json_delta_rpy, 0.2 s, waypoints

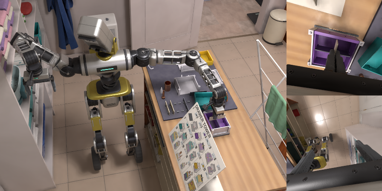R 322 -336 457, 0 0 -100, 0 -100 0, 110. L 384 595 103, 0 4 -100, -100 -2 0, 2. Base. Camera 1463 -46 1547, -67 13 -73, 19 98 -1

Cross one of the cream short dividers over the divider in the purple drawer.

{"right": {"position": {"x": -0.3, "y": 0.1, "z": 0.0}}, "left": {"position": {"x": 0.0, "y": 0.0, "z": -4.5}, "rotation": {"roll": 0.0, "pitch": -0.1, "yaw": -0.4}, "grip": 0.00}}
